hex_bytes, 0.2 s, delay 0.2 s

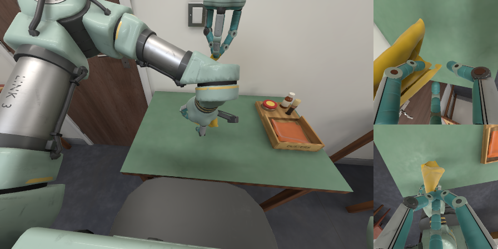R 84 132 401, 1 100 0, 69 -1 -73, 0, tips 0 -6 147, 7 2 148, -9 6 148. L 35 339 337, -9 88 47, 15 48 -87, 48, tips 0 32 146, 28 -16 147, -28 -16 147. Base. Head 5 47. Camera 520, 0 74 68, 100 0 0

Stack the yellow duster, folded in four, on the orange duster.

800800800800800800F7B800800800800800800800800800800800800800800800A95800800800800800800800800800800800800800800
